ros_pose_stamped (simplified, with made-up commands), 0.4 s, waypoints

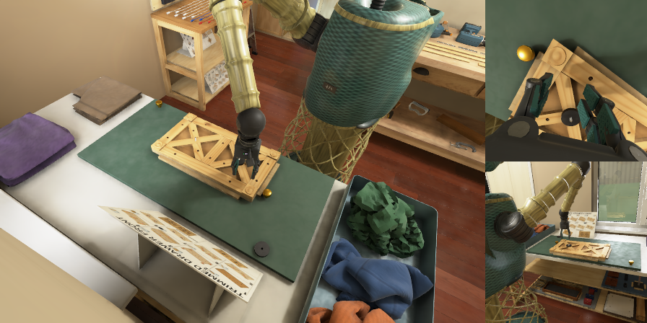R 663 -20 105, -1 -1 -100, 53 -85 0, 57. Base. Camera 1118 338 825, -50 -41 -76, -69 72 7
pose: {position: {x: 0.6627, y: -0.0203, z: 0.1052}, orientation: {x: 0.961, y: 0.275, z: -0.005, w: 0.003}}
gripper: {position: 0.0569}
base: {forward: 0.0000, left: 0.0000, turn_left: 0.000}

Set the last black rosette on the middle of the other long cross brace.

pose: {position: {x: 0.7358, y: 0.0927, z: 0.1052}, orientation: {x: 0.864, y: 0.504, z: -0.002, w: 0.000}}
